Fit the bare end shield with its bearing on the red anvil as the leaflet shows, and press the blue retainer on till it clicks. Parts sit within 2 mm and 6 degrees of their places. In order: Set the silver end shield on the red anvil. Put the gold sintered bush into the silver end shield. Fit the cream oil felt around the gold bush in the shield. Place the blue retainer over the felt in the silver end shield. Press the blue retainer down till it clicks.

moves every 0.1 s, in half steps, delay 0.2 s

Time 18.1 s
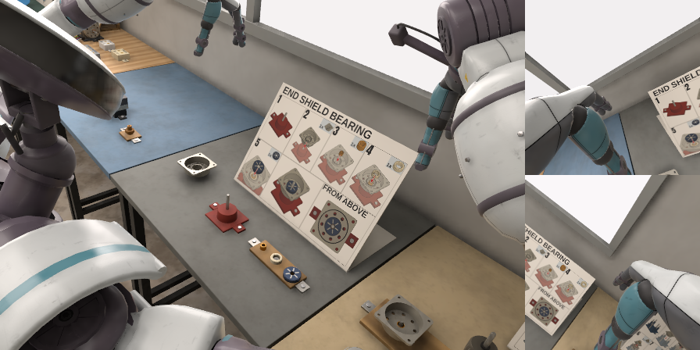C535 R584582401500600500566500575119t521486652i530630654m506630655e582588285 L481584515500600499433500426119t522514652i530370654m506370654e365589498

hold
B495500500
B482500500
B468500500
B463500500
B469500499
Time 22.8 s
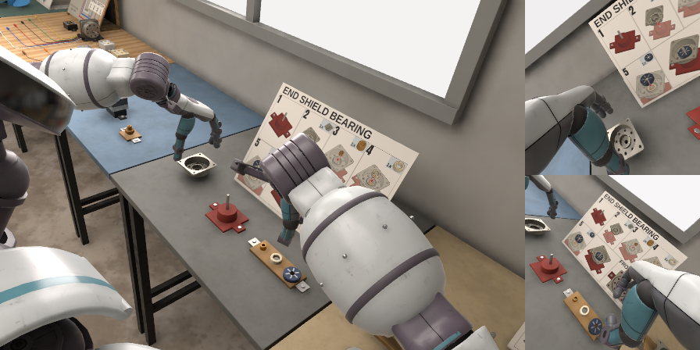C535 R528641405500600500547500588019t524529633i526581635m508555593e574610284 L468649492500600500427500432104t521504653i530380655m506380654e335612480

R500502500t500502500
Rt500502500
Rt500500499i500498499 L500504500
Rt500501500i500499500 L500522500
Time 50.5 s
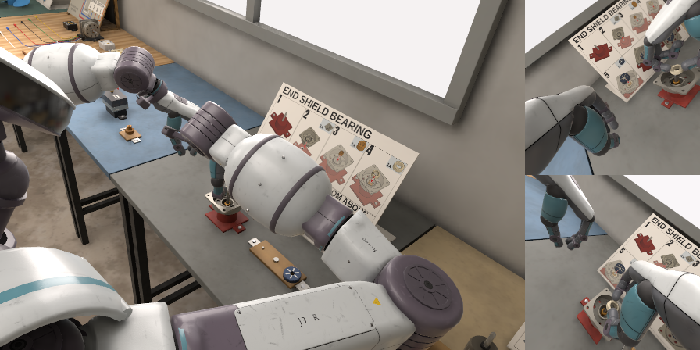C535 R493648446500600500547500588008t524537634i526576636m508554591e564617345 L462648488500600500408500462009t522456653i530427654m506427654e325610477

R502510500
R502518502
R502522502m500500501
R500522502
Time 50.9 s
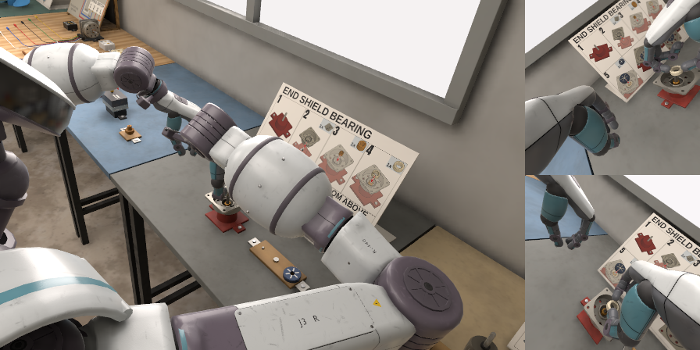C535 R494650446500600500547500589008t524537634i526576636m508554591e564618344 L462648488500600500408500462009t522456653i530427654m506427654e325610476

R500522500
R500520500
R500512500
hold
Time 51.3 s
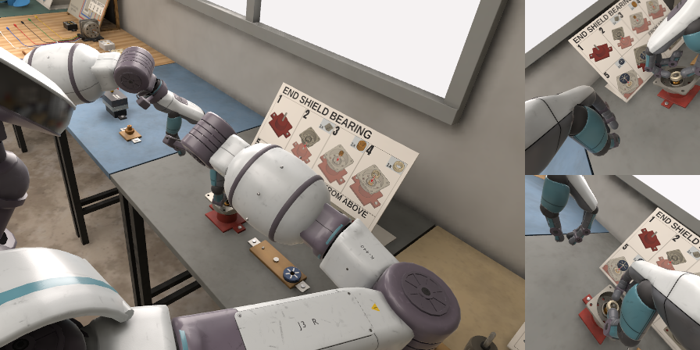C535 R494655446500600500546500589008t524537634i526576636m508554592e564620343 L462648488500600500408500462009t522456653i530427654m506427654e325610476

hold
Rt500501500
R502498500t500501500i500499500
R502496500t500499500i500501500
R502494500
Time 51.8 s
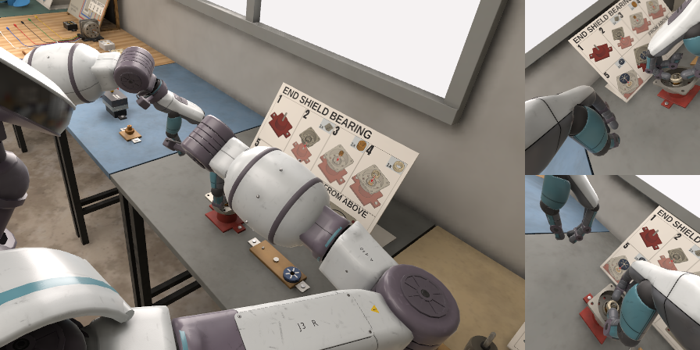C535 R494655446500600500546500589008t524537634i526576636m508554592e564621343 L462648488500600500408500462009t522456653i530427654m506427654e325610476

R500478498t500498500i500502500
R503462494t500497500i499505500
R516464478t500494501i499508500m500500501
R532478459t500491500i499510499
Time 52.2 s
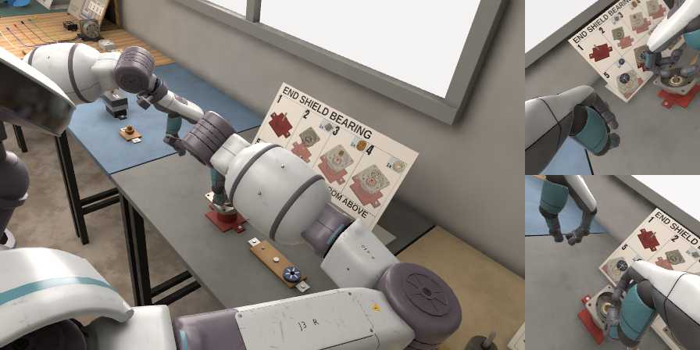C535 R494651446500600501546500589011t524535634i526578636m508554592e565618343 L462648488500600500408500462009t522456653i530427654m506427654e325610476

R550492441t500491499i499509499
R559502430t500495499
R564510422t500499500
R564512422500498500500
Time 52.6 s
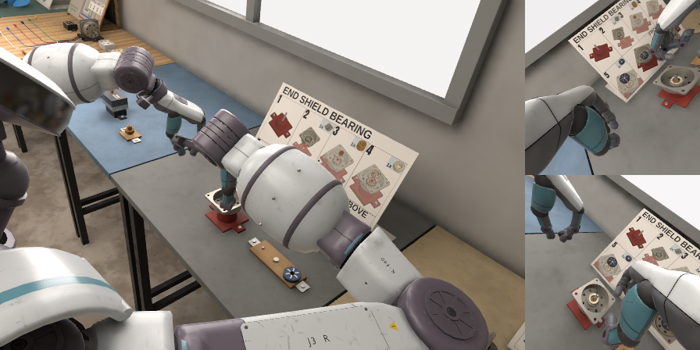C535 R504648434500600501547499589026t524525633i525589635m508554593e570617328 L462648488500600500408500462009t522456653i530427654m506427654e325610476

R564510422
R564510420
R564516422
R562522424498498500500
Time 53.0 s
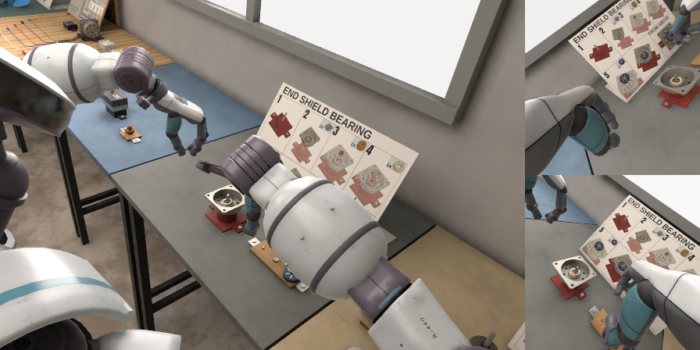C535 R517650418500600501546499589025t524526634i525590635m508554593e574617302 L462648488500600500408500462009t522456653i530427654m506427654e325610476

R553532433
R546542446
R532542463
R521534476
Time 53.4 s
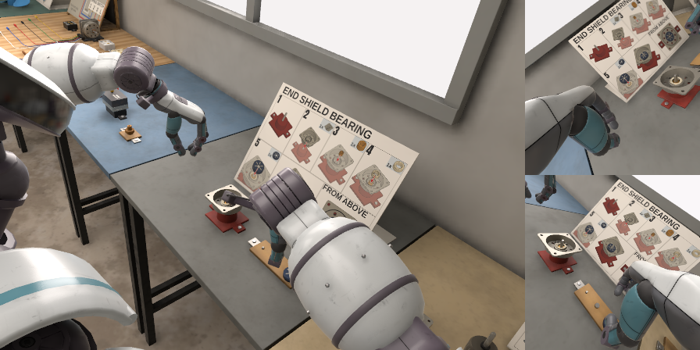C535 R529657403500600500545499589025t524526634i525590635m508554593e572617278 L462648488500600500408500462009t522456653i530427654m506427654e325610476

R509518489
hold
hold
hold
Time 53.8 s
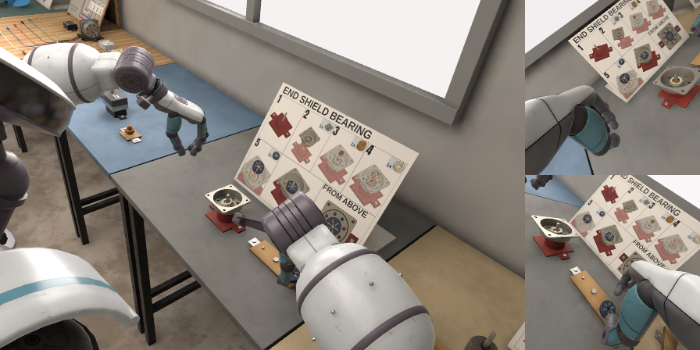C535 R532661400500600500545500589025t524526634i525590635m508554593e571617272 L462648488500600500408500462009t522456653i530427654m506427654e325610476

R500500500
L507498489
L519494472e517498508
L535490451e537500516
L551486433e556506524
L558486421e572512527
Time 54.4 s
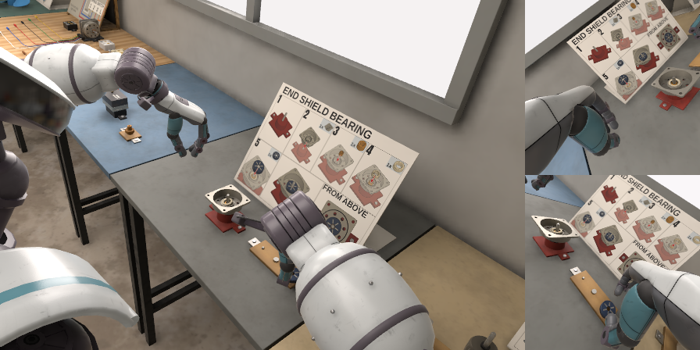C535 R532661400500600500545500589025t524526634i525590635m508554593e571617272 L465647484500600500408500462009t522456653i530427654m506427654e329610478

L563484414e580510528
L563488412500492500500
L563490416500478500500
L558496419500468498500
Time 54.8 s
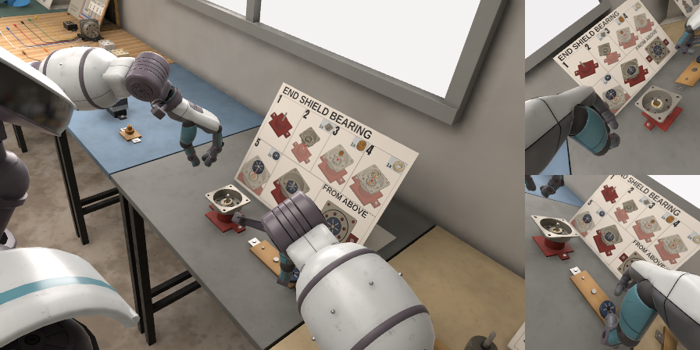C535 R532661400500600500545500589025t524526634i525590635m508554593e571617272 L478644467500600500408500461009t522456653i530427654m506427654e346613484

L554500425502466498500e617508516
L542502440502470500500
L530504459500478502500
L517514476500488502500
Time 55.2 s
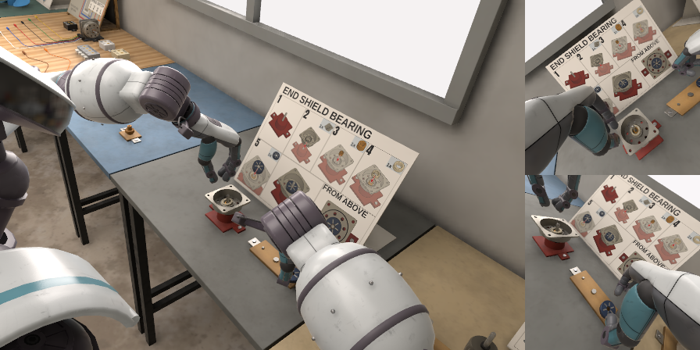C535 R532661400500600500545500589025t524526634i525590635m508554593e571617272 L490643451501600500419501442009t522456653i530427654m506427654e370615488

L507524489
L503528494
L502528498
L500526500
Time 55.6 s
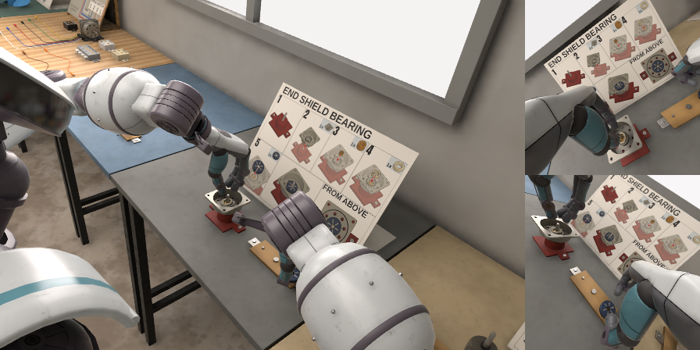C535 R532661400500600500545500589025t524526634i525590635m508554593e571617272 L493647446500600500424500435009t522456653i530427654m506427654e376618487

L500520500
L500516500
L500514500
L500510502
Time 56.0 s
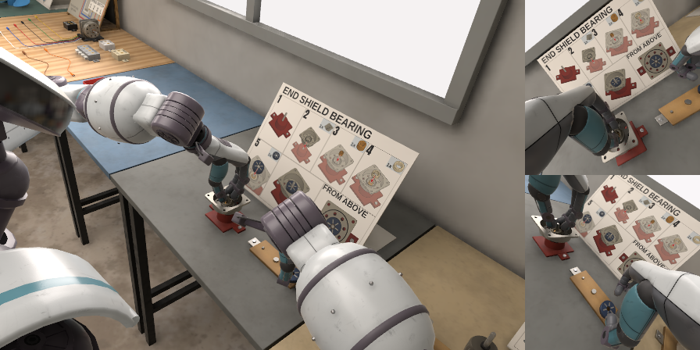C535 R532661400500600500545500589025t524526634i525590635m508554593e571617272 L493652446500600500423500436009t522456653i530427654m506427654e375620487

L498506500
Lt500499500
Lt500495499i500502500m500501500
L500506502t501492498i500505499m500502499
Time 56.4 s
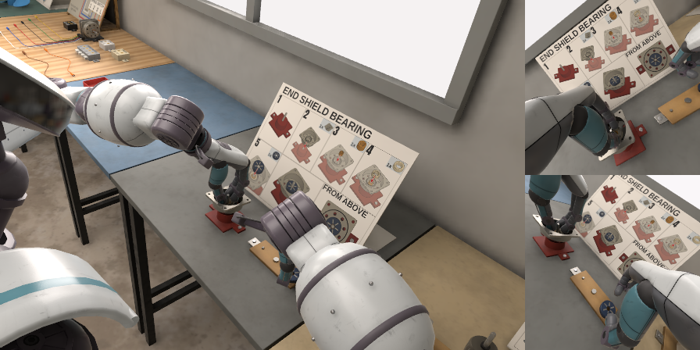C535 R532661400500600500545500589025t524526634i525590635m508554593e571617272 L493653446500600500423500436009t522456653i530427654m506428654e375621487

L500494502m500502499e500490502
L500472502e504478504
L497452508t500499500i499500500m500500501e497472506
L488444519500502500500t500501500i500498500m500499501e483470504
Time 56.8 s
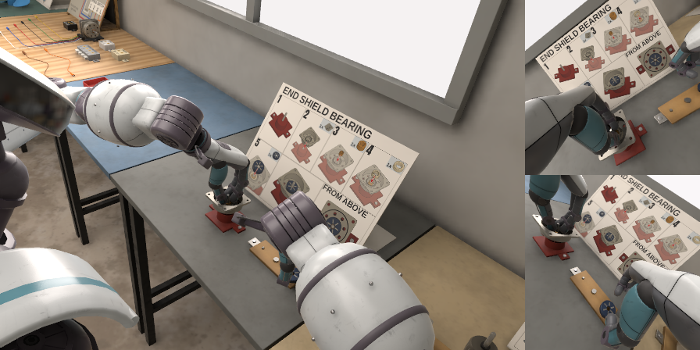C535 R532661400500600500545500589025t524526634i525590635m508554593e571617272 L493652446500600500423500436003t522453652i530430654m506429653e375619487

L472458539500508500500t499506502i500497501m500498501e445476503
L453486564500514500500e404486496
L442506581498518500500e379492488
L437514586498518500500e371494481
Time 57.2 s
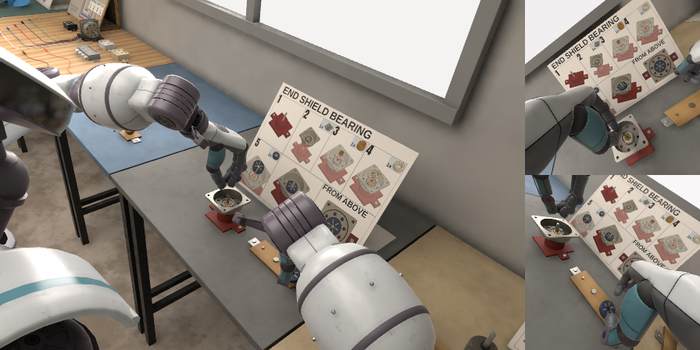C535 R532661400500600500545500589025t524526634i525590635m508554593e571617272 L489643452500600501421500439007t522455653i530428654m506428654e364614487

L437514588500518500500e378492476
L437514588500518500500e390490471
L439514584498518500500e403488470
L444512579498516500500e416486471
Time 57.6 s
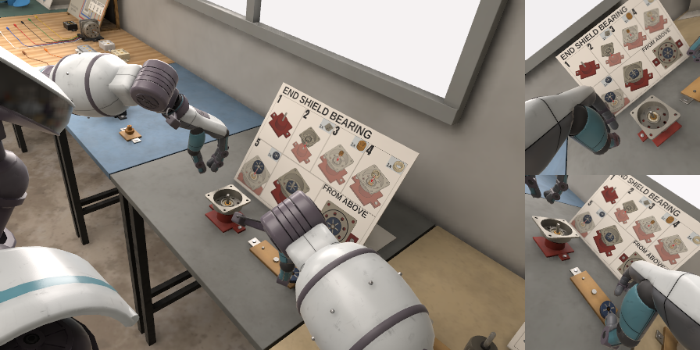C535 R532661400500600500545500589025t524526634i525590635m508554593e571617272 L476645470500600501413500450009t521457653i530428654m506428654e340612482

L451510565500514500500
L465506549500510500500
L479504530500506500500
L493502513
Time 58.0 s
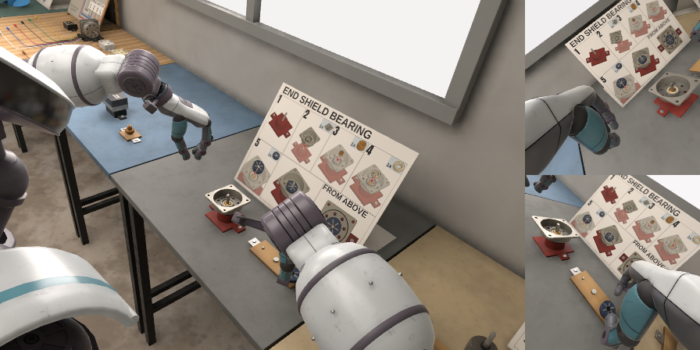C535 R532661400500600500545500589025t524526634i525590635m508554593e571617272 L464648485500600500408500461009t521457653i530428654m506428654e326610477

hold
hold
hold
R500510500
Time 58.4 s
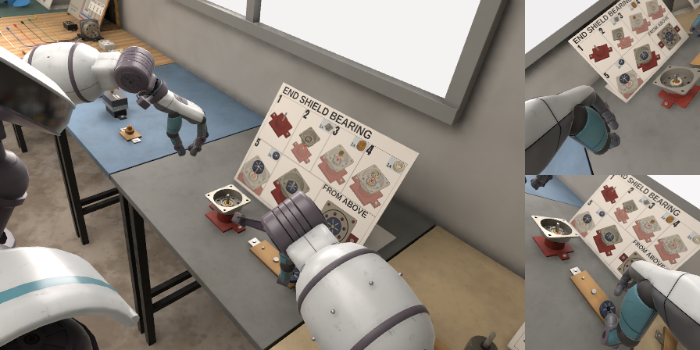C535 R532661400500600500545500589025t524526634i525590635m508554593e571617272 L463648488500600500407500462009t521457653i530428654m506428654e325610476

R502520500
R502522500
R502520500
R500518500
R500516500e500500500
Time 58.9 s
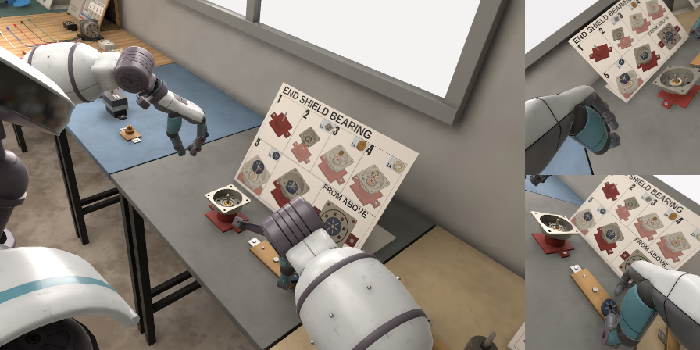C535 R532665400500600500545500589025t524526634i525590635m508554593e570619272 L463648488500600500407500462009t521457653i530428654m506428654e325610476

R500510500
hold
hold
hold
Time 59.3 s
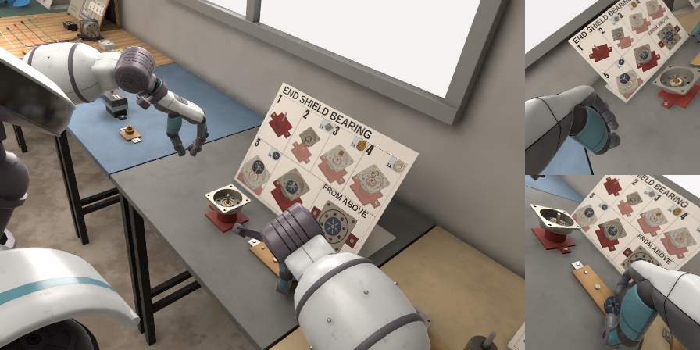C535 R532668400500600500545500589025t524526634i525590635m508554593e570619272 L463648488500600500407500462009t521457653i530428654m506428654e325610477

Rt500504500i500497500
Rt500505500i500495500
hold
Rt500503499i501495500
Ri501495500
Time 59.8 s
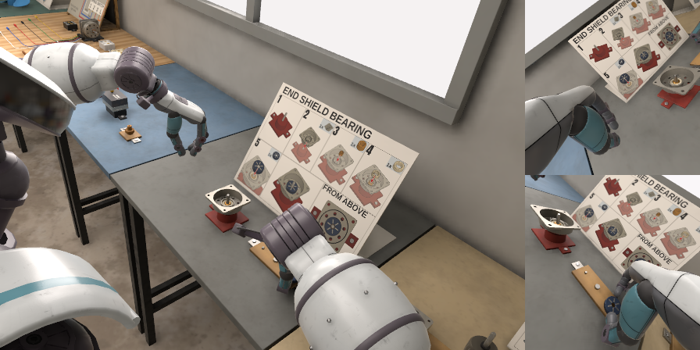C535 R532668400500600500545500589019t524530634i525586635m508554593e570619272 L463648488500600500407500462009t521457653i530428654m506428654e325610477

Rt500502500i501495500
Rt500499499i500499499
Rt501502499i500498499m500500496
hold
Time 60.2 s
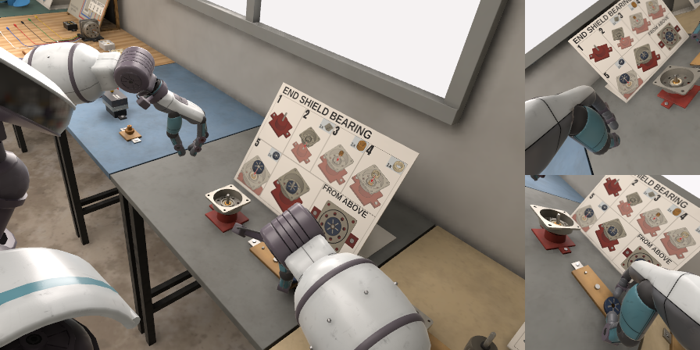C535 R532667400500600500545500589018t524530634i526583635m508554593e570619272 L463648488500600500408500462009t521457653i530428654m506428654e325610477

Rt500504499i500497499m500500496
Rm500500496
Ri501496499m500500496
Rm500500496
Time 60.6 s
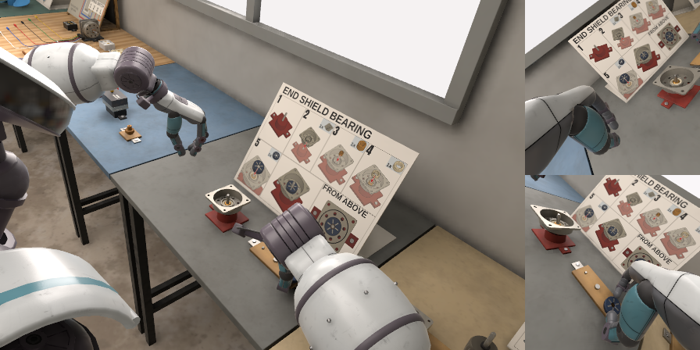C535 R532667400500600500545500589017t524531633i526583635m508554587e570619272 L463648488500600500408500462009t521457653i530428654m506428654e325610477

R500498500m500500496
R500490500
R500480502m500501497
R500470502
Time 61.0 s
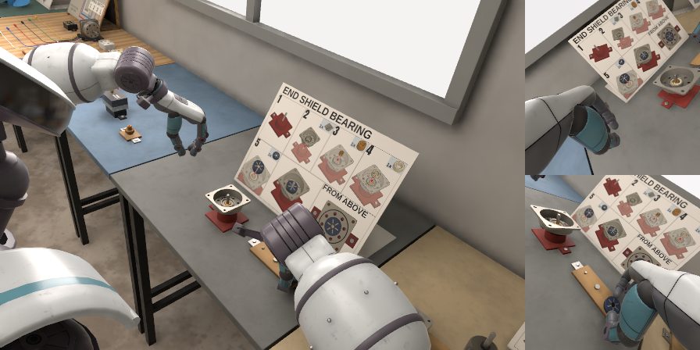C535 R532667400500600500545500589017t524532633i526584636m508554582e570619272 L463648488500600500408500462009t521457653i530428654m506428654e325610477

R498456500
R498436500
R486428517
R463438545500502502500e516484580
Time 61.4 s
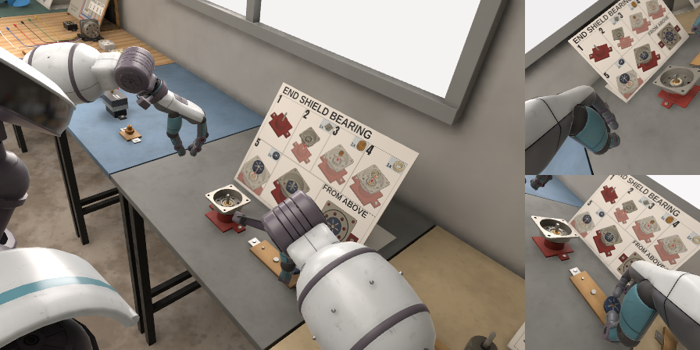C535 R532657400500600501545499589017t524532633i526584636m508555581e571615273 L463648488500600500407500462009t521457653i530428654m506428654e325610477

R443460567e516494616
R434484580498502500500e510506636
R431498583e502514639
R429502585500502500500e494512636
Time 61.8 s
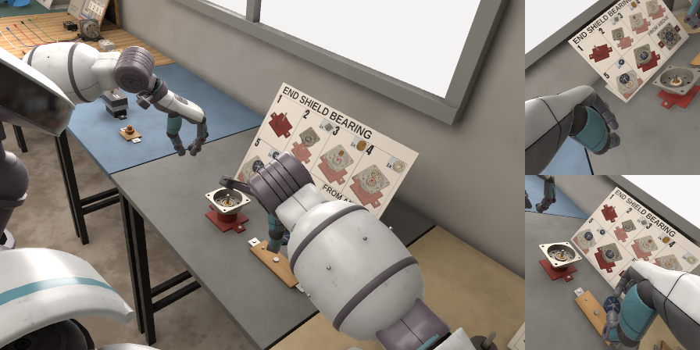C535 R521648412500600500546500589017t524532633i526584636m508555581e574614294 L463648488500600500408500462009t521457653i530428654m506428654e325610477

R429502583
R429502583502502498500 L498500500
R432502580
R436502574500502500500
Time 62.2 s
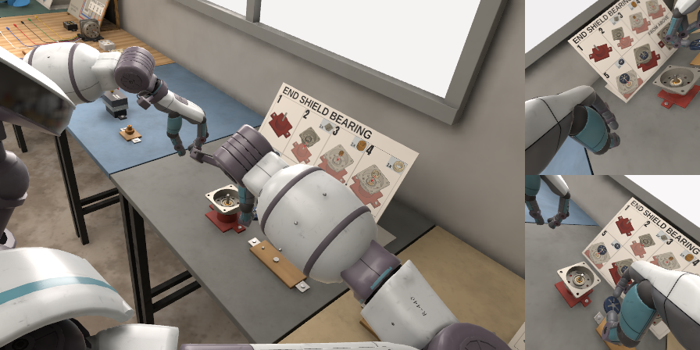C535 R506649430500600500547500588017t524532633i526584636m508555581e571616323 L463648488500600500408500462009t521457653i530428654m506428654e325610477

R445502563500502500500
R459500548
R475498528
R491500511
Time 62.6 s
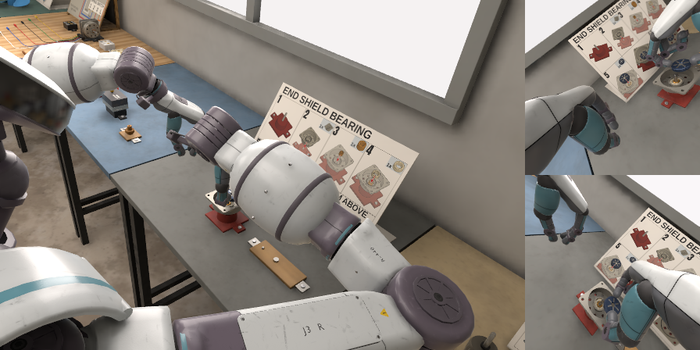C535 R495649444500600499548500588017t524532633i526584636m508555581e565617343 L462648488500600500408500462009t521457653i530428654m506428654e325610476

R498500502
hold
hold
R502504500500502500500
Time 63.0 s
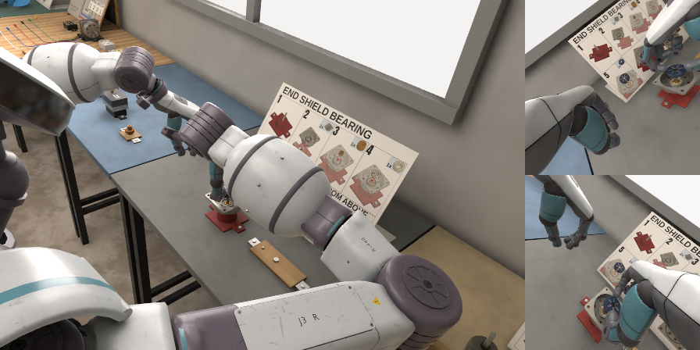C535 R493649445500600500548500588017t524532633i526584636m508555581e564617345 L462648488500600500407500462009t521457653i530428654m506428654e325610476

R502510500500506500500
R502512500
R502512500
R502512500
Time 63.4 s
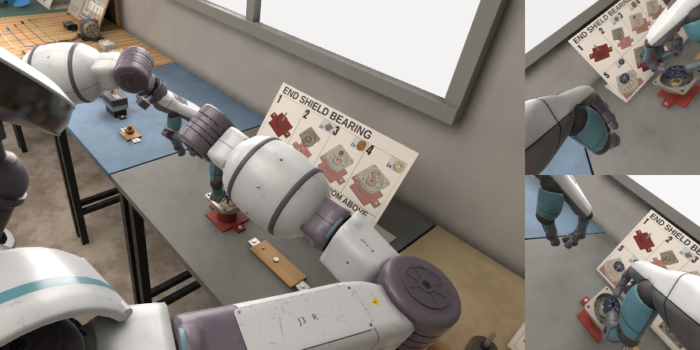C535 R494650445500600500551500586017t524532633i526584636m508555581e564618345 L462648488500600500408500462009t521457653i530428654m506428654e325610476

R500514500
R498516500
R500516500t501502499i500495498
R500510500
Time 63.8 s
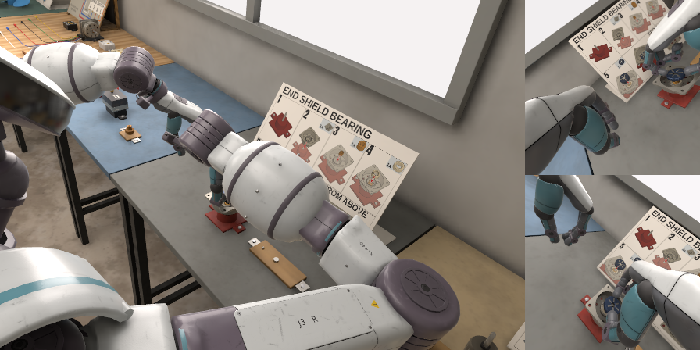C535 R494653445500600500551500586017t524532633i526584636m508555581e564619344 L462648488500600500408500462009t521457653i530428654m506428654e325610476

R500504500
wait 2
Rt500501499i500498499
R500498500t499500500i500499500
Rt500499500i500501500
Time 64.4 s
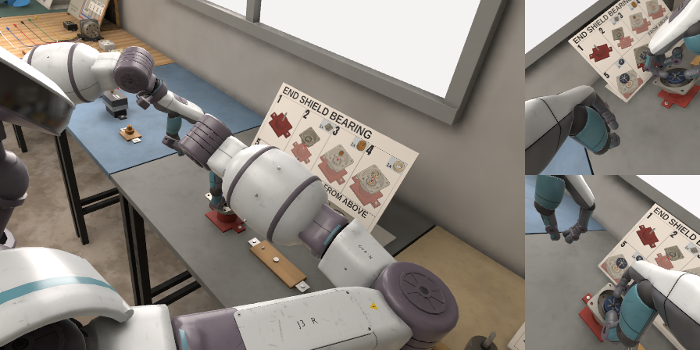C535 R494655445500600500551500586018t525531633i525584635m508555581e564620344 L462648488500600500408500462009t521457653i530428654m506428654e325610476

R500494500
R500478498t500498500i499503500m500500501
R505460494t500495500i499506500m500499506
R516458480t499493501i499507500m500499509 L500500500
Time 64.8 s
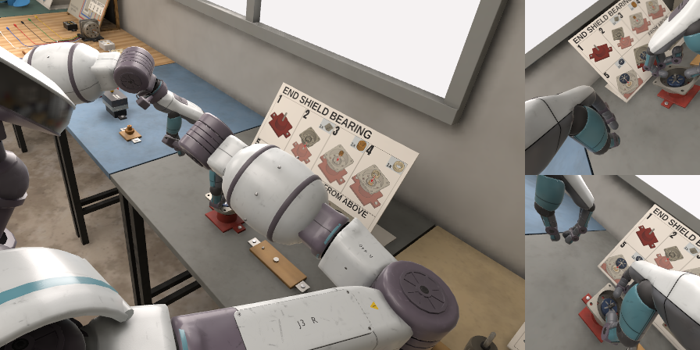C535 R494653445500600500551500586019t525530633i525585636m508555581e564619344 L462648488500600500408500462009t521457653i530428654m506428654e325610476

R532468461t499495500m500499509 L502500496
R548480441500498500500m500500506 L514496481
R558488427 L528490463
R564494420500498500500 L544484440
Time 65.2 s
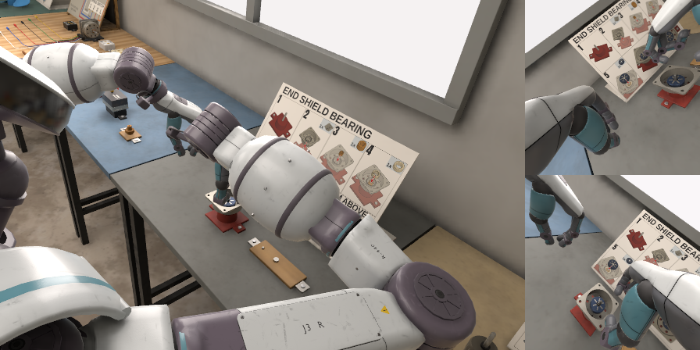C535 R500646438500600500550499587028t524524634i524592636m508554591e568615335 L463648487500600500408500462009t521457653i530428654m506428654e326610477

R567494418m500500501 L554482427e564506525
R567492418500498502500 L561482416e578504528
R562492420498496502500 L563486414500498500500e584506529
R560494424498496500500 L561494412500486500500
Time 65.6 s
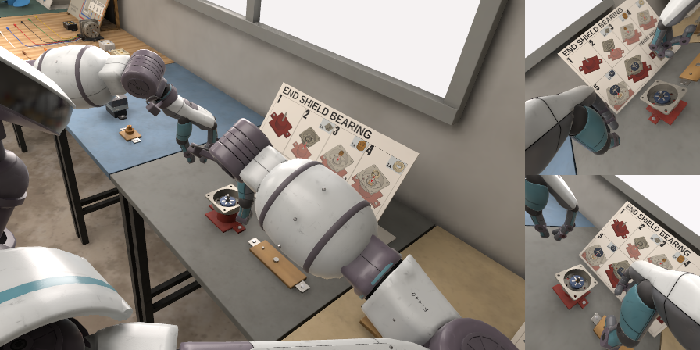C535 R514644421500600501549499587029t524524633i524592636m508554593e574614310 L474644472500600500408500462009t521457653i530428654m506428654e338611482

R553496433 L559496416500472500500
R541496448 L556502421500466500500
R530498463 L551506431500468500500
R516498482500498500500 L539506448502474500500e594504507
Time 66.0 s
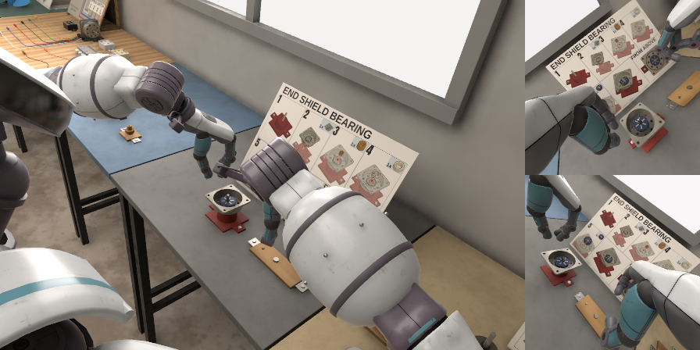C535 R525643406500600501547499588029t524524633i524592636m508554593e574612287 L487643454500600500415500447009t521457653i530428654m506428654e361615487

L526504464502482500500
L512502481500490500500
hold
hold
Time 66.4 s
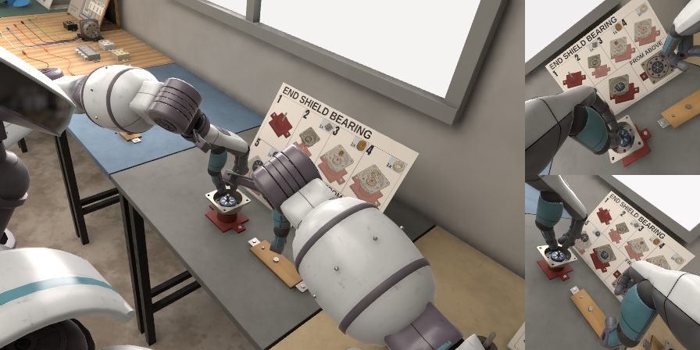C535 R527643404500600501546499589029t524524633i524592636m508554593e573611283 L493644446500600500424500435009t521457653i530428654m506428654e376616488

hold
L502510500
L502522500
L500528500
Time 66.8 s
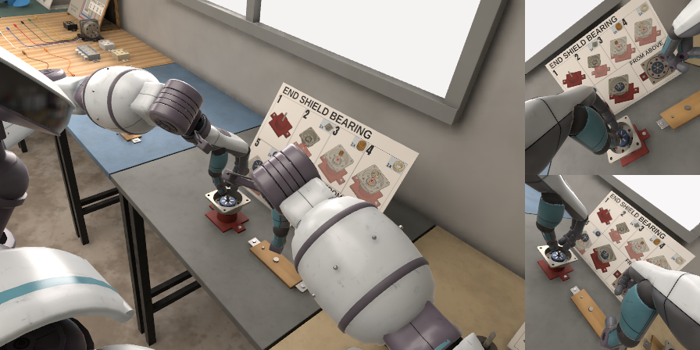C535 R527643404500600501546499589029t524524633i524592636m508554593e573611283 L493645446500600500424500435009t521457653i530428654m506428654e376616488

L500526502
L500522500
L500516500
L500512500
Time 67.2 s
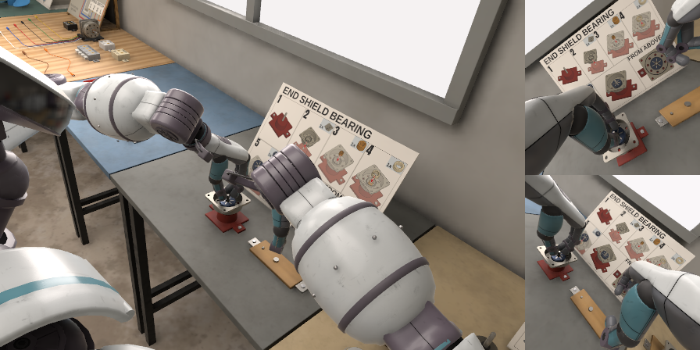C535 R527643404500600501546499589029t524524633i524592636m508554593e573611283 L493650446500600500424500435009t521457653i530428654m506428654e375619487

L500510500
L500510500
L500512500
L500514500
